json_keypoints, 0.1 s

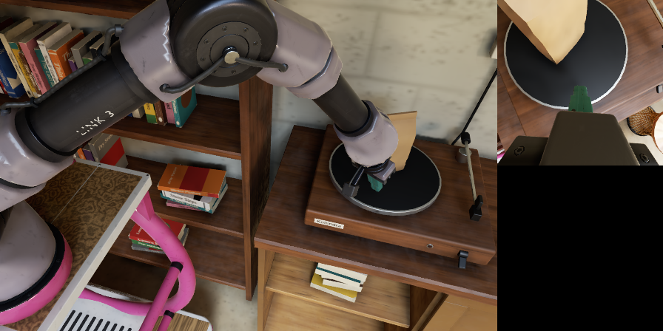R 809 359 44, 23 39 -89, 86 -51 0, 0. Camera 706 -307 708, -21 68 -70, 96 29 -1
{"arm": {"points": [781.2, 311.5, 151.1, 800.2, 363.6, 44.2, 817.4, 353.5, 44.2]}}

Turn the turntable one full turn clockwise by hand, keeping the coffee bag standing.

{"arm": {"points": [834.4, 303.9, 146.7, 845.7, 358.2, 39.8, 864.5, 350.5, 39.8]}}
